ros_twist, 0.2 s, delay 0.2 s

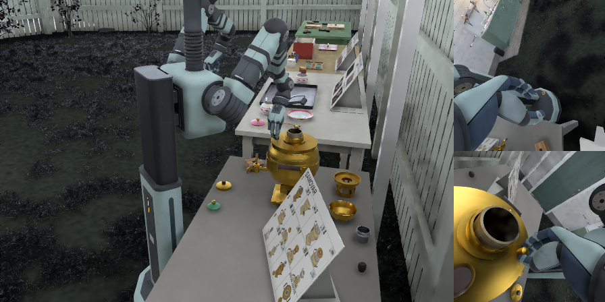R 335 -134 967, -2 2 -100, -82 -57 0, 9, tips 13 29 104, 20 53 106, 5 49 105, -8 37 47. L 350 430 1076, 13 0 -99, 99 5 13, 35, tips 13 -15 104, 20 -63 105, 6 -63 106, -8 -33 55. Base. Camera -557 -1309 1611, 44 78 -44, 87 -49 0

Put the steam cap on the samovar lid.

right_twist: {linear: {x: 0.000, y: 0.000, z: 0.000}, angular: {x: 0.00, y: 0.00, z: 0.00}}
right_gripper: {position: 0.013}
right_thumb: {thumb_x: 0.000, thumb_y: -0.027, thumb_z: 0.006}
right_index: {index_x: 0.000, index_y: 0.029, index_z: 0.007}
right_middle: {middle_x: -0.001, middle_y: 0.015, middle_z: 0.003}
right_ring: {ring_x: 0.000, ring_y: 0.000, ring_z: 0.000}
left_twist: {linear: {x: 0.000, y: 0.000, z: 0.000}, angular: {x: 0.00, y: 0.00, z: 0.00}}
left_gripper: {position: 0.035}
left_thumb: {thumb_x: 0.000, thumb_y: 0.000, thumb_z: 0.000}
left_index: {index_x: 0.000, index_y: 0.000, index_z: 0.000}
left_middle: {middle_x: 0.000, middle_y: 0.000, middle_z: 0.000}
left_ring: {ring_x: 0.000, ring_y: 0.000, ring_z: 0.000}
cmd_vel: {linear: {x: 0.000, y: 0.000}, angular: {z: 0.00}}
